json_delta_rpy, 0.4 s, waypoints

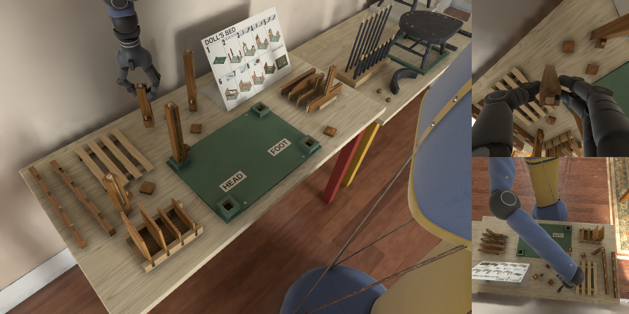R 983 -165 958, 0 -1 -100, -89 -45 0, 26, tips 0 -26 176, 15 23 178, -15 23 178. Base. Camera 316 529 1694, 26 -59 -77, -91 -42 2

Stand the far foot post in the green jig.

{"arm": {"position": {"x": -123.0, "y": -85.1, "z": 21.1}, "rotation": {"roll": 0.4, "pitch": 0.2, "yaw": -10.9}, "grip": 0.07, "thumb": {"thumb_x": 0.0, "thumb_y": 20.7, "thumb_z": -8.2}, "index": {"index_x": 0.0, "index_y": -16.4, "index_z": -5.8}, "middle": {"middle_x": 0.0, "middle_y": -16.3, "middle_z": -5.8}}, "base": {"forward": 0.0, "left": 0.1, "turn_left": 0.0}}
